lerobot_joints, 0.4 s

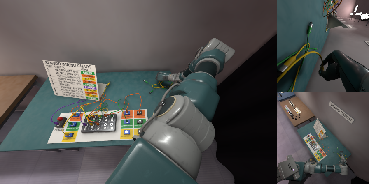R joints 29 92 -105 72 76 53 -40, 319 -664 78, 60 -56 -58, 71 70 6, 2, tips 14 36 124, 16 60 125, 7 45 63, -10 43 57, -22 41 52. Torso joints 855. Base. Head -53 55. Camera 95 -65 706, 35 -45 -82, -80 -61 0
{"j1.pos": 29.3, "j2.pos": 91.8, "j3.pos": -104.7, "j4.pos": 72.5, "j5.pos": 76.0, "j6.pos": 52.6, "j7.pos": -40.3, "grip.pos": 2, "thumb_x.pos": 14.0, "thumb_y.pos": 35.7, "thumb_z.pos": 124.1, "index_x.pos": 15.9, "index_y.pos": 60.0, "index_z.pos": 125.2, "middle_x.pos": 6.7, "middle_y.pos": 45.2, "middle_z.pos": 63.0, "ring_x.pos": -10.4, "ring_y.pos": 42.8, "ring_z.pos": 56.7, "little_x.pos": -21.7, "little_y.pos": 41.3, "little_z.pos": 51.5, "t1.pos": 855.1, "forward.pos": 0.0, "left.pos": 0.0, "turn_left.pos": 0.0, "pan.pos": -52.7, "tilt.pos": 54.8}

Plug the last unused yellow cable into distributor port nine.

{"j1.pos": 30.2, "j2.pos": 99.1, "j3.pos": -103.9, "j4.pos": 84.5, "j5.pos": 85.7, "j6.pos": 62.2, "j7.pos": -64.8, "grip.pos": 0, "thumb_x.pos": 17.1, "thumb_y.pos": 57.8, "thumb_z.pos": 115.6, "index_x.pos": 19.6, "index_y.pos": 37.7, "index_z.pos": 116.3, "middle_x.pos": 6.6, "middle_y.pos": 44.8, "middle_z.pos": 63.2, "ring_x.pos": -10.4, "ring_y.pos": 42.8, "ring_z.pos": 55.7, "little_x.pos": -21.3, "little_y.pos": 41.2, "little_z.pos": 52.1, "t1.pos": 855.1, "forward.pos": 0.0, "left.pos": 0.1, "turn_left.pos": 0.0, "pan.pos": -52.7, "tilt.pos": 54.7}
